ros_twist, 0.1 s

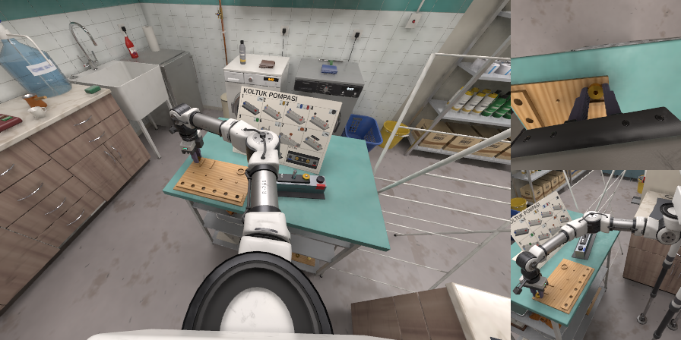R 809 283 903, -1 0 -100, 99 -13 -1, 25. Camera 248 2 1461, 66 1 -75, 2 -100 0

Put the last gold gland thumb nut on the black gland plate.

twist: {linear: {x: 0.000, y: 0.000, z: 0.000}, angular: {x: 0.00, y: 0.00, z: 0.00}}
gripper: {position: 0.000}
